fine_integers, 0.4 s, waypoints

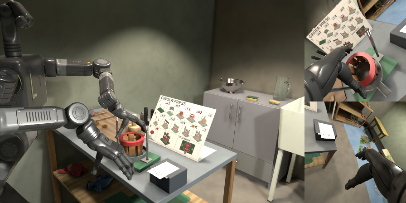R 401 -404 990, 0 0 -100, 99 -17 0, 96, tips 15 -12 123, 21 106 124, 4 106 125, -13 107 122, -28 104 102. L 485 16 927, 4 -7 -100, -93 -36 -1, 96, tips 16 32 111, 22 -123 113, 4 -123 115, -12 -121 113, -28 -117 93. Base. Camera 435 -1117 1434, 13 95 -28, 99 -13 1
40148,-40447,98971,-24001,-20210,7,9600,1497,-1204,12307,2110,10565,12424,396,10633,12532,-1253,10669,12162,-2814,10436,10223,48519,1617,92707,25598,-17487,1159,9600,1555,3172,11122,2166,-12290,11315,432,-12323,11544,-1226,-12053,11292,-2846,-11661,9280,0,0,0

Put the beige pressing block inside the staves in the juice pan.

40145,-40447,98969,-24012,-20219,7,9600,1492,-1200,12307,2112,10562,12425,393,10631,12533,-1256,10666,12164,-2816,10434,10224,48568,2091,94285,25593,-17497,1154,9600,1555,2972,11322,2066,-12255,11265,433,-12329,11422,-1224,-12379,11051,-2848,-11984,9018,5,-12,-1
